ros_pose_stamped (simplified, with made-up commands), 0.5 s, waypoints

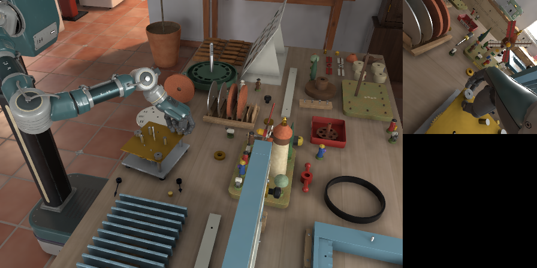R 627 -101 896, -1 -1 -100, 99 11 -1, 30, tips 15 24 124, 24 69 125, 6 69 125, -10 41 63, -21 39 57. Base. Camera 952 -995 1622, -21 76 -62, 97 25 -2
pose: {position: {x: 0.6273, y: -0.1009, z: 0.8960}, orientation: {x: -0.667, y: -0.745, z: 0.005, w: 0.001}}
gripper: {position: 0.0299}
thumb: {thumb_x: 0.0147, thumb_y: 0.0243, thumb_z: 0.1238}
index: {index_x: 0.0235, index_y: 0.0690, index_z: 0.1251}
middle: {middle_x: 0.0064, middle_y: 0.0694, middle_z: 0.1250}
ring: {ring_x: -0.0098, ring_y: 0.0409, ring_z: 0.0630}
little: {little_x: -0.0215, little_y: 0.0390, little_z: 0.0567}
base: {forward: 0.0000, left: 0.0000, turn_left: 0.000}

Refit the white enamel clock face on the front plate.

pose: {position: {x: 0.6268, y: -0.1009, z: 0.9091}, orientation: {x: -0.667, y: -0.745, z: 0.005, w: 0.001}}
gripper: {position: 0.0231}
thumb: {thumb_x: 0.0147, thumb_y: 0.0275, thumb_z: 0.1238}
index: {index_x: 0.0235, index_y: 0.0649, index_z: 0.1251}
middle: {middle_x: 0.0063, middle_y: 0.0652, middle_z: 0.1250}
ring: {ring_x: -0.0098, ring_y: 0.0406, ring_z: 0.0659}
little: {little_x: -0.0213, little_y: 0.0388, little_z: 0.0595}
base: {forward: 0.0001, left: -0.0001, turn_left: 0.000}
